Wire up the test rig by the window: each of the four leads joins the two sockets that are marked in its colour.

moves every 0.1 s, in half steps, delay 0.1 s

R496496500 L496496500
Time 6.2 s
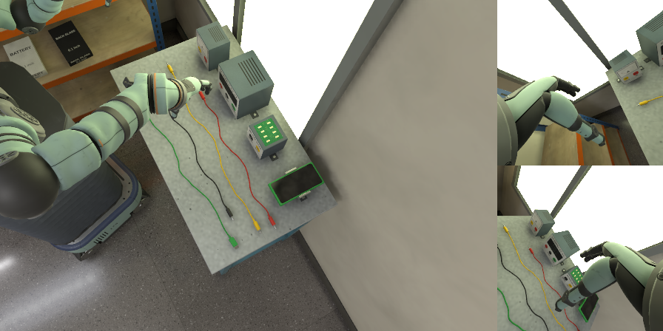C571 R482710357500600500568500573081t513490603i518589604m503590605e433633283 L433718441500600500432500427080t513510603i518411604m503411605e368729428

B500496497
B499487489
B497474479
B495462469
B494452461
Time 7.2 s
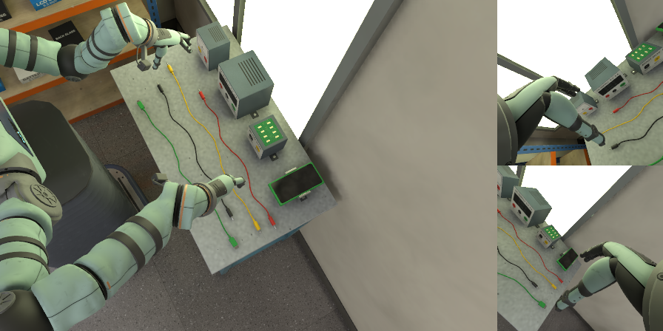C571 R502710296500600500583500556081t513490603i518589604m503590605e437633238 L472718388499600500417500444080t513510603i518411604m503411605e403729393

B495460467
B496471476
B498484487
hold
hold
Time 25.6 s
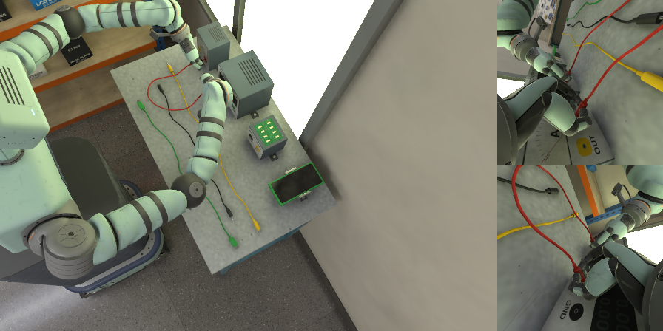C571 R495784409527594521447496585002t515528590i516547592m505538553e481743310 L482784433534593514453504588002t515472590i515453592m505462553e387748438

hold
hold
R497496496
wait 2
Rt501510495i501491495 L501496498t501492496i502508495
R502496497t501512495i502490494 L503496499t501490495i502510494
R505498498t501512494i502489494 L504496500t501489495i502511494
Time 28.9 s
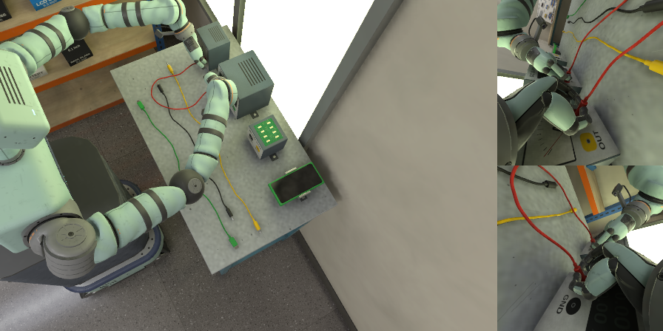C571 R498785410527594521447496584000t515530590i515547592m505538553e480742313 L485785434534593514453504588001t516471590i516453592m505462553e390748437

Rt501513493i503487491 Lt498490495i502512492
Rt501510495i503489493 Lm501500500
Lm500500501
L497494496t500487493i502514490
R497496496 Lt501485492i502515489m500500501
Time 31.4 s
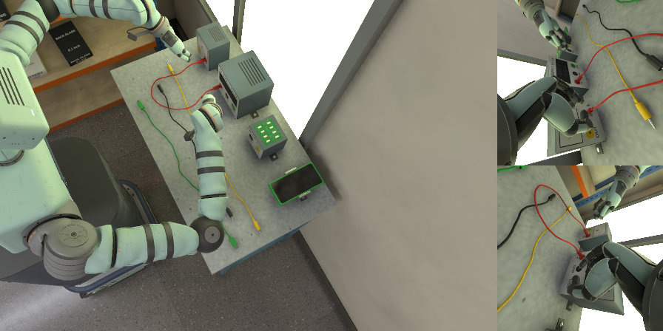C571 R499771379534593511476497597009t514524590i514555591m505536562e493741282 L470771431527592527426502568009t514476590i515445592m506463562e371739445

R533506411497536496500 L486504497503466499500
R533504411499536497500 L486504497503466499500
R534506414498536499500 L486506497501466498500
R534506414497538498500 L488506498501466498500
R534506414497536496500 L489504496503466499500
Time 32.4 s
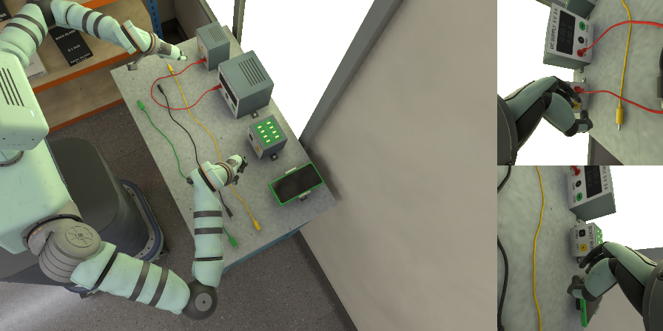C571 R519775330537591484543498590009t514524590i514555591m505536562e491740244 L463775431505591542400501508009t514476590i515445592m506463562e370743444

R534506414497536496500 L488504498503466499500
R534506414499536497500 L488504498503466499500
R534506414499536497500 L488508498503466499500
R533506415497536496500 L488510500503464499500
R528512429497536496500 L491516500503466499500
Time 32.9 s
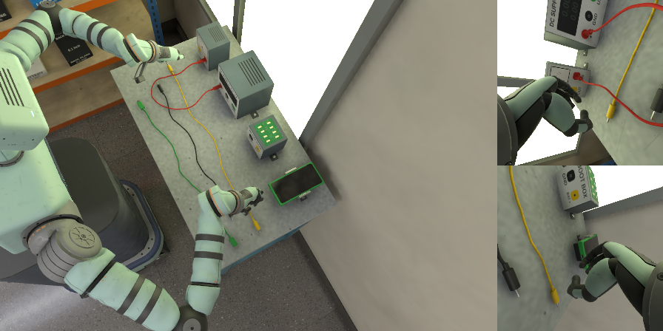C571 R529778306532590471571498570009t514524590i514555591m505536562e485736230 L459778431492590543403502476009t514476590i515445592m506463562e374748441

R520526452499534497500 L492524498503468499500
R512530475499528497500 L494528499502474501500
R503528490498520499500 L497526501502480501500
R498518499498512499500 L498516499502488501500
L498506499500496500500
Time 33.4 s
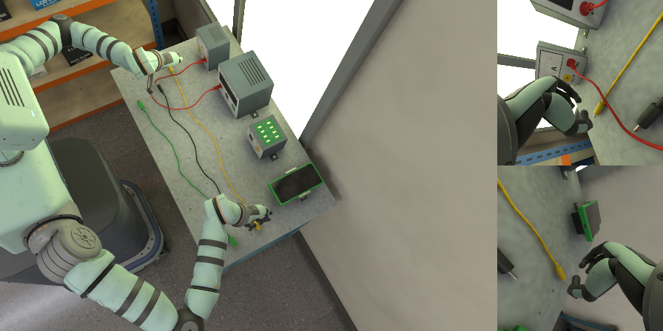C571 R533785297525589463587497550009t514524590i514555591m505536562e483739229 L458784431481589542412503453009t514476590i515445592m506463562e380755437

hold
L496496500
hold
hold
hold
R499496502 L501498503
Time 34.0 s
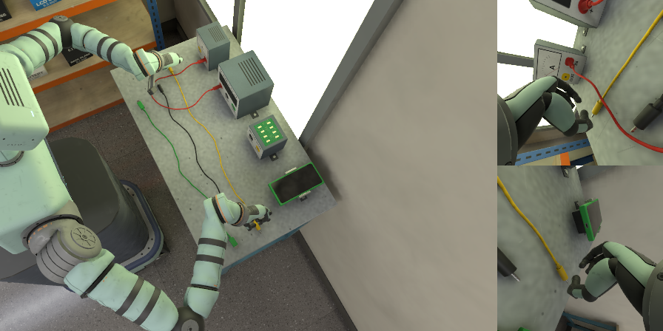C571 R533786297525589462587497549009t514524590i514555591m505536562e483740229 L458785431480589541412503452009t514476590i515445592m506463562e380756436

L500498504
hold
hold
hold
R493516501500502500500t500497500i500502500 L498516499t500503500i499497500
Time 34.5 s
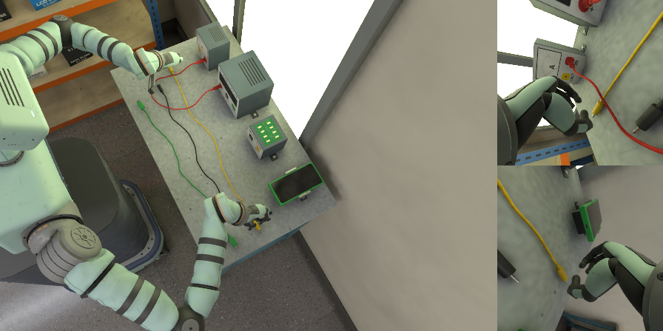C571 R533786297525589462587497549009t514524590i514555591m505536562e483740230 L458785432480589541412503452009t514476590i515445592m506463562e380756436

R490534501498502499500 L498534499501498498500
R493532501 L498534499
R496522500 L498524499
R496518500 L498518499
R498516499 L497516501
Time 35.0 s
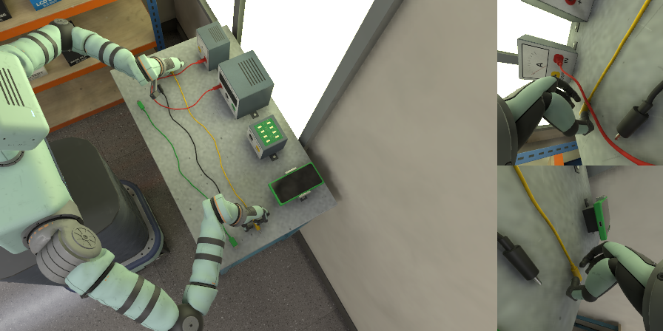C571 R532793297525589461588497548013t514521590i514557591m505536562e482744231 L458793431481589542413504451013t514479590i514442592m506463562e379758435

R498508499 L497508501
R498504499500502500500 L498502499
Li500501500
Rt501499502i500500501
Rt501502501i500498501 Lt501498501i501503500
R498502499t501504501i500496501 L500500500t501496501i501505500
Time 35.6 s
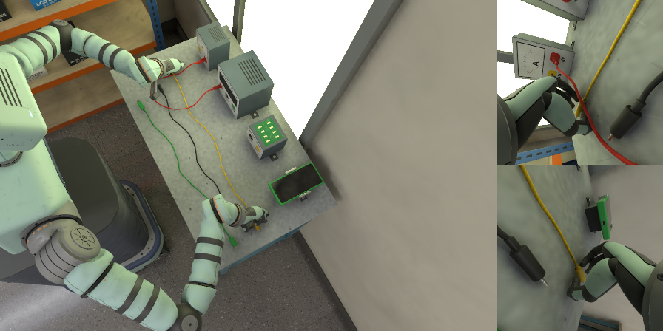C571 R531794297525589461588496547012t513522590i514557591m505536562e482745231 L458794432481589542413504451013t514478590i514442592m506463562e379759434

R498500499 L500498500
Ri500495500 Li500505500
Rt501502500i501495500 Lt501498500i500505500
R498500499t501502500i501495500 L498498499t501498500i501505500
Rt501497500i501495500 Lt501498500i501505500
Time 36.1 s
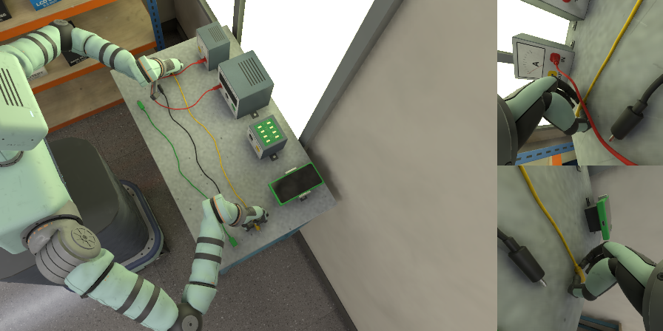C571 R532794298525589461588496548006t514526590i515552591m505536562e482745231 L458794432481589542413504452005t514474590i515449591m506463562e379759435

Ri500495500 Lt500497500i500505500
Ri500496500 Lt500501500i499500500
Rt500498501i500496501 Lt500499499i500502499m500500499
Ri501496501 Lt501496498i501504497m500500497
Ri501496501 Lt501494498i501506497
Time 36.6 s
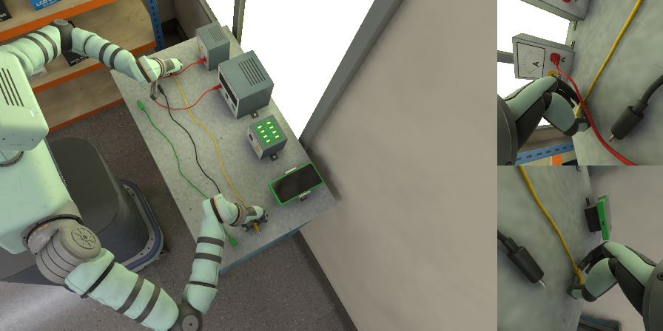C571 R532794298525589461588496547006t514523590i515547591m505536562e482745231 L458794432481589542413504451003t514473590i515452591m506463562e379759435

R497492498i500497500 L498490499t502491496i502509495m500500497
R497480498500498500500t500506498i500495497m500500499 L498476499500502500500t501493497i501507496m500500497
R496464503500492500500t501512495i501492494m500500497e507474495 L498462499498508499500t501495498i501506498
R495454509500482500500 L498454499498516499500m500500497
R491450516501474503500t500505498i500495497m500500497 L499450502498526499500
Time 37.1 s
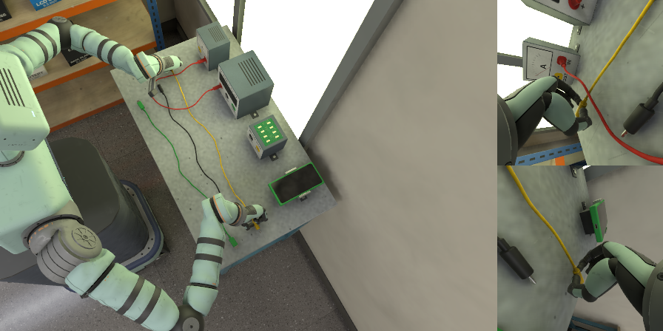C571 R531789298526589462586497551002t514526590i518545592m505536560e483742230 L458789432483589542411504455002t515473590i516453591m506463557e378757436

R489446524501468503500t501503499m500500497 L501448503498532499500t500494498m500500497
R487452532501464503500t502504499i498495496 L503454504498536499500
R486466538501462503500t502503498m500500497 L504464505497538498500
R485476544501462503500i501494496 L505474503497538498500t501494497i501506496m500499498
R484482546502464501500t500503498m500500498 L504482505498538499500
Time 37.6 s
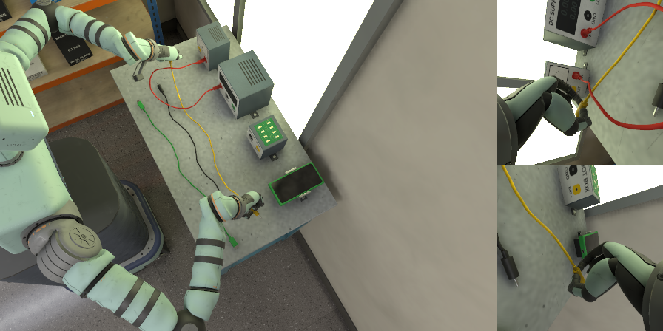C571 R529778307535590473565498576002t515526590i516546591m505537556e484734228 L460778432498590543401504486002t515472590i516453592m506463554e372746442

R483484548502464501500m500500498 L506484506498536499500i501506497
R481486547501462503500 L506484506497536498500i501505497
R483486548501462503500 L506486506497538498500
R483486548501464503500m500501499 L506486506497538498500i501506496
R483486548503464504500 L506486506497538498500i501505497
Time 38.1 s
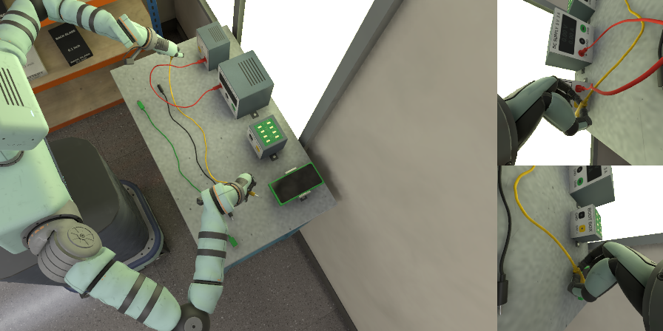C571 R525774321541590486534499594002t515526590i516546591m505537554e487733231 L462774434513591539402505521002t515472590i516453592m506462552e365739445

R483486548503462504500 L506488506497538498500
R484486546502462501500 L506486506498538499500i501506497
R484486546502464501500 L506484506498538499500
R485486547501464503500 L506484506497536498500t500492497i501507496
R484486549501462503500 L506486506497536498500t501491496i502509495
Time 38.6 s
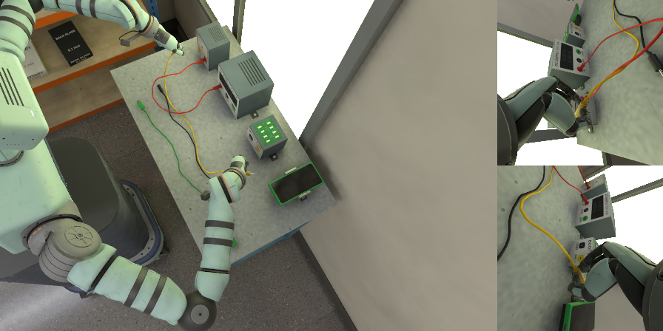C571 R520771335540591502500498600003t515526590i516546591m505537553e490732238 L465771435527592529416507554002t515472590i515453591m506462552e362732447

R484486549501462503500 L508488507498538499500t501490495i502510494
R485486547501462503500t499504498 L510488508498538499500t501488494i502511493
R495490543501464503500 L513490510498538499500t501487493i501512492
R508494539502466501500 L520492513498536499500
R517498532502472501500t500505498i502492495 L524496514498530499500t502486494i501513492
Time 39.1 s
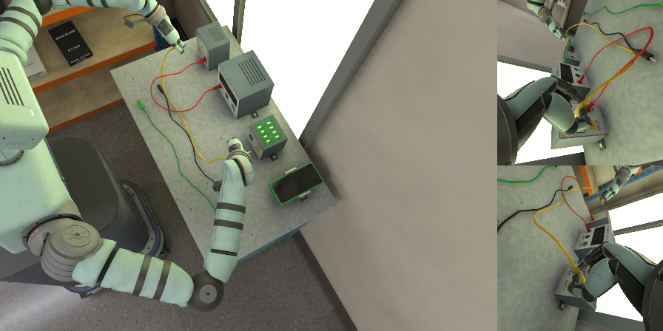C571 R518769348535592515466498594003t515526590i516546591m505537553e494733249 L469769438536592516440510579001t514472590i517453592m506462552e367734447

R521500521502480501500t500506497i502491494 L525500512498522499500
R516500509500488500500t500508496i502490493 L517500507501512498500
Rt501509496i501489493
R497496498501498498500t501508497i502490494 Lt503488494i503512492
R497496498t500503498i501494496m500501499 Lt503493497i502509495
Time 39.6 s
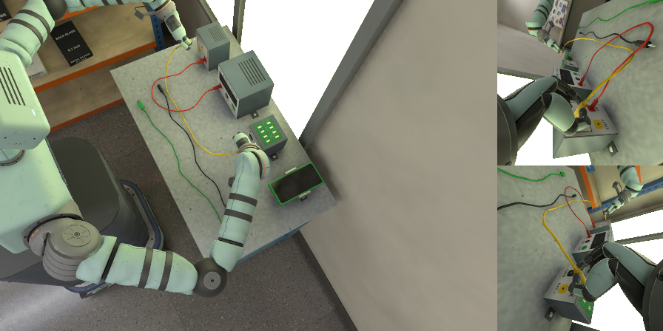C571 R522770353532593520453497588002t514527590i516545591m505537553e495734256 L473769440538592510452511587001t514472590i515453592m506462552e376736445

Rt500503499 Lt502494497i502507496
Ri501494496
Li500507496
L499496497
R498496495
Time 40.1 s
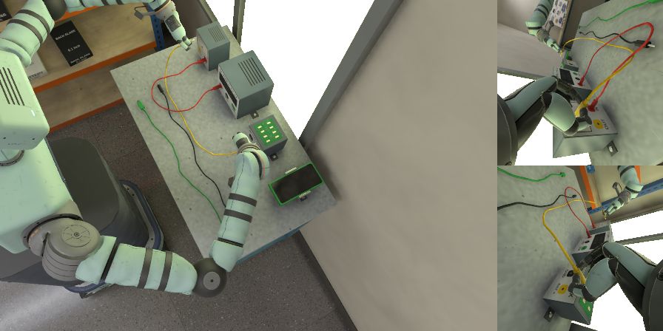C571 R522770353532592521453497588003t514526590i516546591m505538552e495735256 L473769440538592510452511587002t515472590i516453592m506462552e376736445

hold
hold
R498500499 L498500499
R498516499499500502500 L500514500499502502500
R498532499498500503500 L500530500497502505500
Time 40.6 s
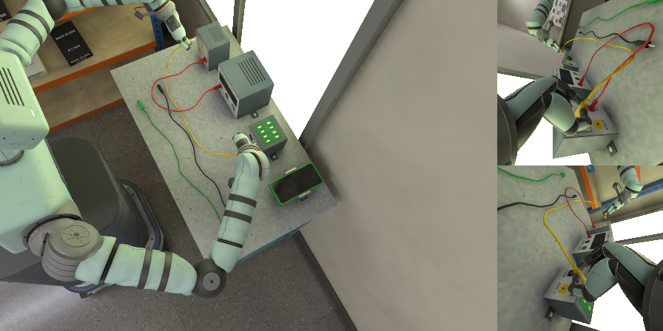C571 R522770352532592521453497588003t514526590i516546591m505538552e495735256 L473770440538592510452511587002t515472590i515453592m506462552e376737445

R500544500498498503500 L501544498497504505500
R501548498498498503500 L501548498497504505500
R501542498498500503500 L501544498
R502532501499500502500 L502532501498502503500
R505518503 L507518504
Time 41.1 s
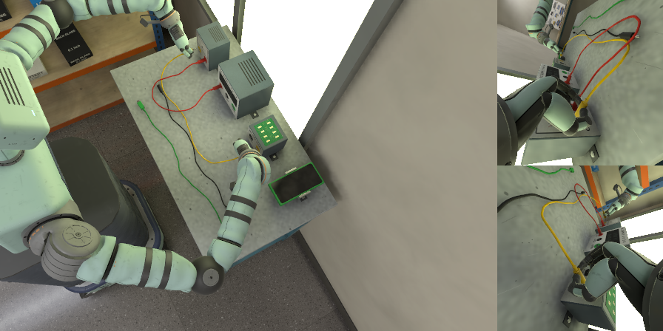C571 R522783352528594519452497588003t514526590i516546591m505538552e494741258 L474782440534594506454511588002t515472590i515453592m506462552e379742443

R510506503500500500500 L510506503
R505500503 L506500501
hold
hold
hold
hold
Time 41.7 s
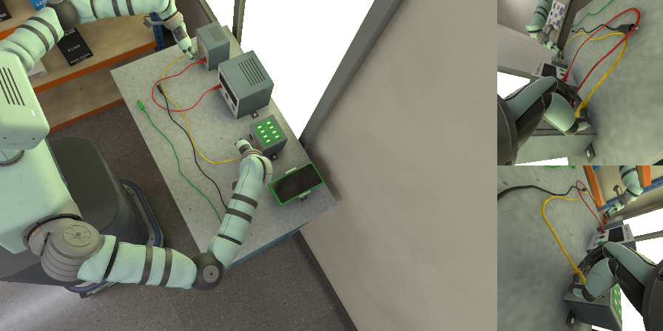C571 R524785353528594519452497588003t514526590i516546591m505538552e494742260 L476784441533594506454511588002t515472590i515453592m506462552e383743441

hold
hold
hold
R503496499 L501496498
R504494500 L503494499
R503494502 L504496500
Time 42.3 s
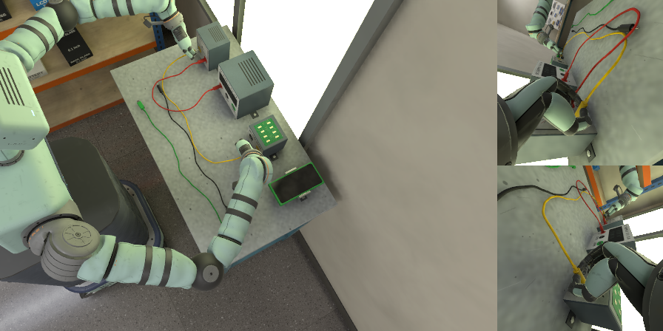C571 R524785353528594519452497588003t514526590i516546591m505538552e494742260 L476784441533594506454511588002t515472590i515453592m506462552e383743441

R503496502 L504496500
L502496501
hold
hold
hold
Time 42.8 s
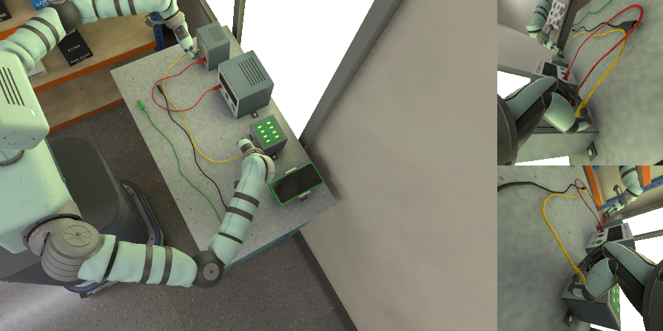C571 R525784354528594519452497588003t514526590i516546591m505538552e494742261 L477784442533594506454511588002t515472591i515453592m506462552e384743441

R500498500t500506497i502491495m500499501 L500498500t500490496i502510494
R503498502t500508496i502490493 L502498501t501489495i503511493
R506496501t501510496i503487493 L504496500t501488494i502512492
R506496501 L506496501
R508498502t501513494i503486491 L507498504t501485493i503514491
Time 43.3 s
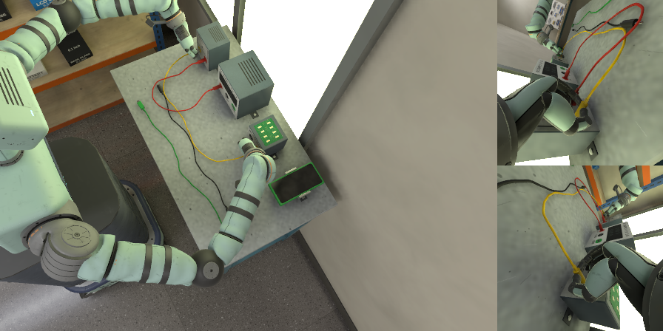C571 R526784354528594519452497588002t514526590i516545592m505537553e494742262 L478784442533594506454511588002t515472591i516453592m506462552e385743441

R510500503t502515492i504484488 L509498505t501483491i503516489
R510498503t502517491i504482486 L509498505t501481489i503517487
R510496503t502519489i505481484 L509498505t502479487i504519485
Rt502521488i505479482 Lt502477486i505521483
R506498501t502522487i505479481 Lt502477485i505522482
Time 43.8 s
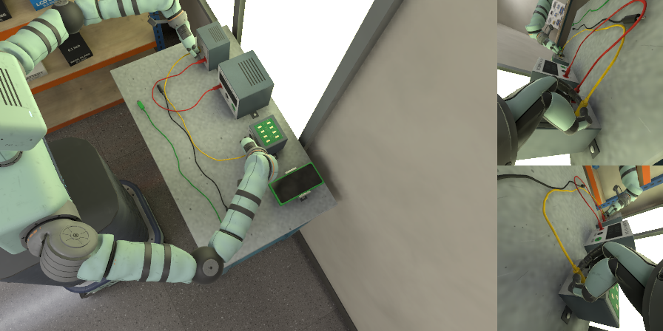C571 R527784355528594519452497588002t515527590i516545592m505537553e494742264 L479785443534594506454511588001t516472590i516453592m506462552e388743440

hold
Li505522481
L505496503
R505498503 L507496504
R507498504 L508496507
R509498505 L510496508
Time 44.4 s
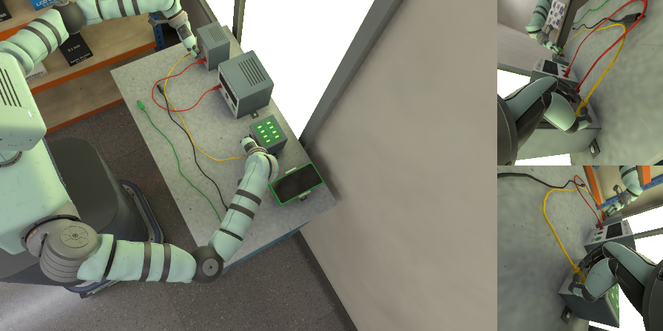C571 R528784355528594519452497588001t515527590i516545592m505537553e494742264 L479785443533594506454511588001t516471591i516453592m506462552e388743440

R510498506 L511496509
hold
hold
hold
R506498501 L503496502
R503498499 L500496500
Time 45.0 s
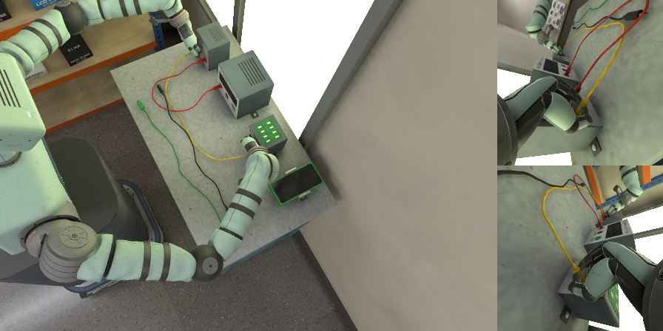C571 R528784356528594519452497588001t515527590i516545592m505537553e494742265 L480784444534594506454511588001t516471591i516453592m506462552e390743439

R499498497 L497496498
R496498495 L496496495
L496494495
R497496498 Lt501479486i505521482
Lt501483490i504518486m500500499
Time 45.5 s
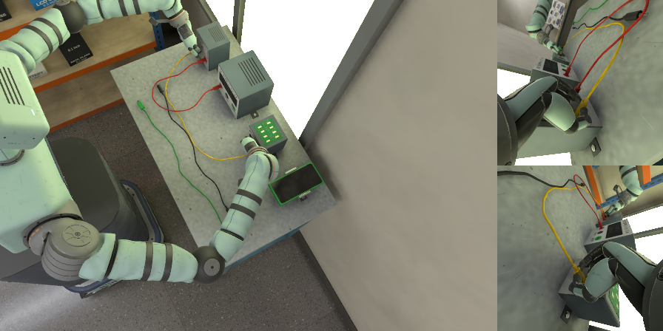C571 R528785356528594519452497588001t514527590i516545592m505537553e494742264 L480785444533594506454511588001t515471591i516453592m506462552e388743440

Ri506478480 Lt500485491i503517488
Rt502516491i504482486 Lt500487493i503514491
Rt500506497i501493496 Lt500495498i501505497m500500501
R498496499t500499500i501500500 L498496499t501500500i500499500m500500501
Rt500499500i500501500 Lt501501500
R500496500t500498500i500501500 L499494497t500502500i499498500
R497482496t500497499i500502499 L496476495t500502499i500498499
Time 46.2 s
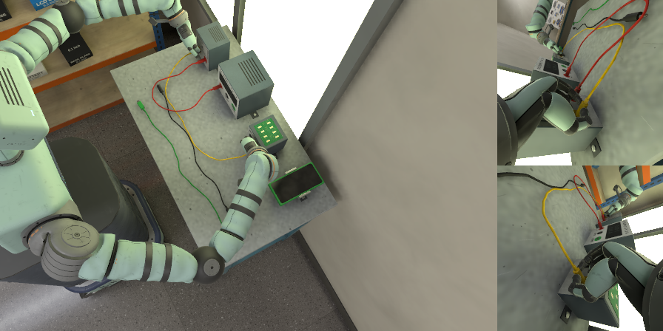C571 R528784355528594519452497588004t514526590i516547593m505537553e494742264 L480784443534594506454511588003t515473591i516452593m506462552e388743440

R492464493t500494500i500507499m500500501 L488458493t499505499i499493499m500500501
R483454486t500496500i499509499m500499505 L469446490t499504499m500501505
R474452476t500500501i499506500m500499506 L454444488500498500500t499501500i499496500
R467452461500506500500t500503500m500499506 L449454481502486501500t500499500m499500505e438470521
R463458452500514500500m500500505 L451466473502474501500m499500505
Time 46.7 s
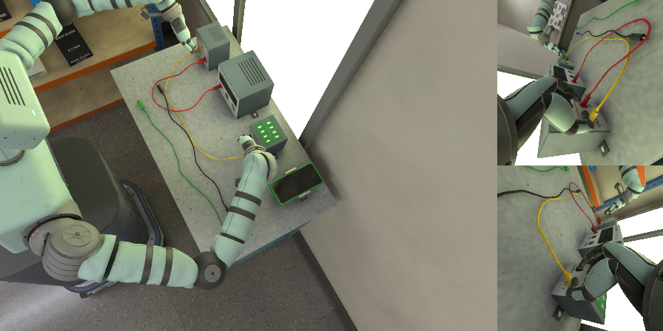C571 R525776353529594519452497588012t514521590i515555592m505536557e495738259 L474774442533594506453511588010t514477590i514445592m506463556e380738444

R470474451498524499500 L462482470502468501500m500500505
R480490457498530499500 L474496472502464501500
R487500465500530500500 L484504475503462502500
R490504469499530497500 L487506474503462502500
R490506469499532497500 L487504474502464501500
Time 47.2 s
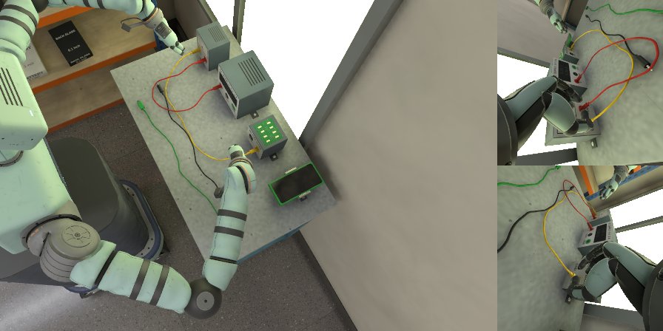C571 R518770341533594512473498596009t514524590i515555592m505536562e493732244 L465771435528594519428507570009t515476590i514445592m506463562e365731447

R490504469499532497500 L484504475502464501500
R491504467499532497500 L484504475503464502500
R492504468499532497500 L487504474503462502500
R491504470499532497500 L487504474503462502500
R491504470499532497500 L486504476504462500500
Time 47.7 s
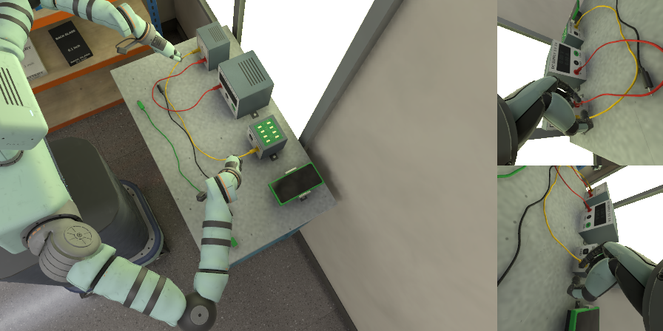C571 R516773332538593500503499600009t514524590i515555592m505536562e490731237 L461773429518594530409504541009t515476590i514445592m506463562e363729447

R491506470499532497500 L488504477503462499500
R491504470499532497500 L489504475502462501500
R490504469499532497500 L486504476503462502500
R491504470499532497500 L486504476504462500500
R491504470499532497500 L486504476503462502500
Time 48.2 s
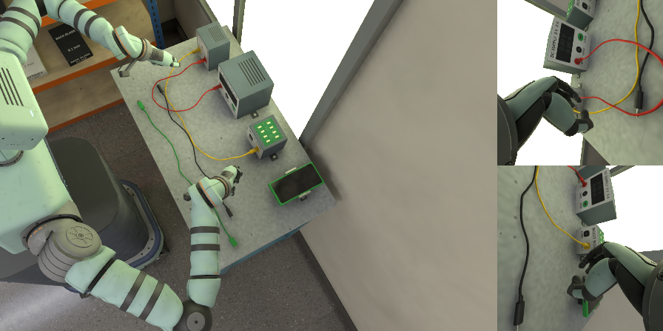C571 R514774324538592488533499594009t514524590i515555592m505536562e488732233 L457774423505592538400503506009t515476590i514445592m506463562e368735446

R491504470499532497500 L488504477503462502500
R491506470499532497500e501504503 L486506476503462502500
R491506470497532498500 L485504478503462502500
R491504470497532496500 L487504479503462502500
R491504470499532497500 L487506479503462502500
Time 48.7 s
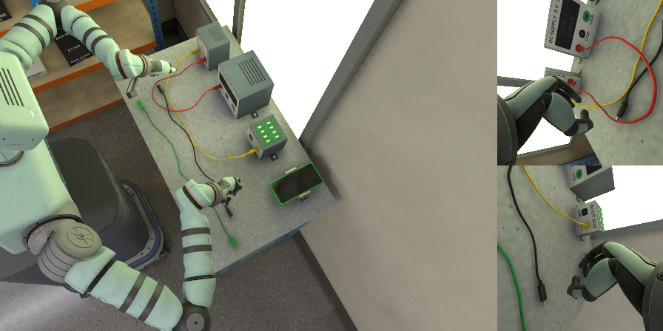C571 R512777315535591476560498580009t514524590i515555592m505536562e487733233 L453777417490591540404502471009t515476590i514445592m506463562e380743442

R492510473499532497500 L487508479503462502500e550512480
R493514476499532497500 L490512481504464500500e557480488
R495522481499530497500 L493520484506464501500e560456495
R495526488498528499500 L493524492503466502500e556450494
R498524495498520499500 L497524496502472501500e541464493
